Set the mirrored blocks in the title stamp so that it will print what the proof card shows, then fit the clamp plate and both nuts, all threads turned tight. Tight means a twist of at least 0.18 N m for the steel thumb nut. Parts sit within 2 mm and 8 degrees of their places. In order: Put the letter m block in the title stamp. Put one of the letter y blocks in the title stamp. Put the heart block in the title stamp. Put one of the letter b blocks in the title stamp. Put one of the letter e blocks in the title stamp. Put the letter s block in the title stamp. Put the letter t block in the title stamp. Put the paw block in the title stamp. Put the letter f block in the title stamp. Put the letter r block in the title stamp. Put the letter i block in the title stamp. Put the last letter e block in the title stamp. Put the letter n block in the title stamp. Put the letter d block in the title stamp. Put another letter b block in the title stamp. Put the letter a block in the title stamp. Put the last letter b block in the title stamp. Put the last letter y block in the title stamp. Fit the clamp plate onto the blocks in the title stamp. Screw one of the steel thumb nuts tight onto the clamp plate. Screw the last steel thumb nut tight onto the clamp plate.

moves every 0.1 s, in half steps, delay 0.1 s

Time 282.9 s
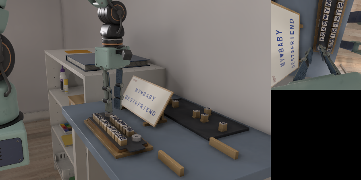C515 R483566462500600500453500412029e433435425

R500500500500384500500
R500500500500384500500
R501500498500382500500
R500500500500382500500
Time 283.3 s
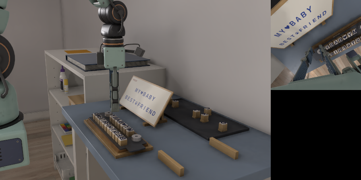C515 R484566462500600500536500407029e435435423

R500500500500384500500
R500500500499386502500
R500500500499382502500
R498500499500384500500
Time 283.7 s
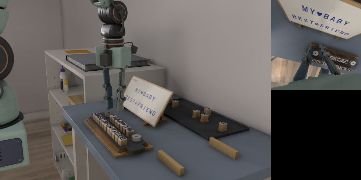C515 R484566462500600499595500468029e437435421

R493500493500384500500
R486500488500386500500
R486500486500386500500
R484500484500384500500
